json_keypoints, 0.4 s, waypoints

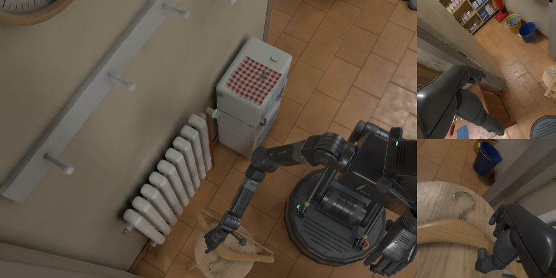R 498 -448 486, 0 0 -100, 94 -33 0, 33, tips 15 14 108, 15 80 109, 6 44 74, -10 40 66, -21 39 60. L 359 -27 1393, -9 0 -100, -100 0 9, 96, tips 15 12 123, 21 -106 124, 4 -106 125, -13 -107 122, -28 -104 102. Camera 661 -285 2447, -28 -22 -93, -52 85 -5
{"right": {"points": [497.7, -448.6, 606.3, 473.2, -439.3, 486.2, 523.2, -456.9, 486.3], "thumb": [15.5, 13.8, 108.4], "index": [15.4, 79.6, 109.5], "middle": [5.9, 44.0, 74.3], "ring": [-10.2, 40.4, 66.4], "little": [-21.1, 39.3, 60.0]}, "left": {"points": [370.1, -26.9, 1512.4, 301.6, -27.0, 1398.0, 417.2, -27.0, 1387.7], "thumb": [15.0, 12.0, 123.1], "index": [21.1, -105.6, 124.2], "middle": [4.0, -106.2, 125.3], "ring": [-12.6, -106.9, 121.5], "little": [-28.2, -104.3, 102.2]}}

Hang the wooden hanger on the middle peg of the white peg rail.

{"right": {"points": [494.5, -447.1, 563.3, 469.9, -437.8, 443.2, 520.1, -455.4, 443.4], "thumb": [15.0, 13.8, 108.5], "index": [15.5, 79.4, 109.8], "middle": [5.9, 43.5, 74.8], "ring": [-10.3, 40.6, 66.2], "little": [-20.8, 39.3, 60.1]}, "left": {"points": [369.6, -26.6, 1512.4, 301.2, -26.8, 1398.1, 416.7, -26.8, 1387.8]}}
